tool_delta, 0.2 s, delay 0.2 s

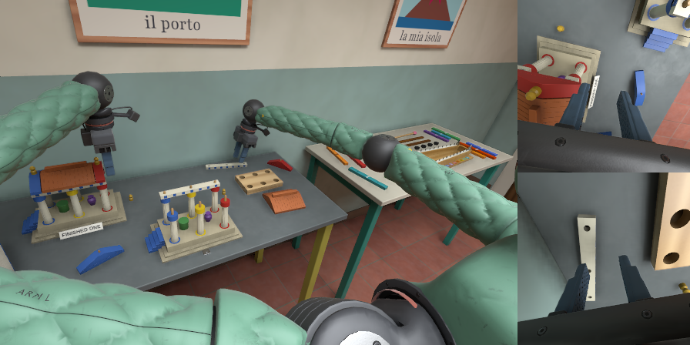R -28 595 1059, -22 97 -11, 53 3 -85, 39. L -368 440 670, 0 100 0, 49 0 -87, 36. Camera 651, 5 53 85, 100 -9 0

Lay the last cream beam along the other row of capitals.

R512479520504499530500 L500500500
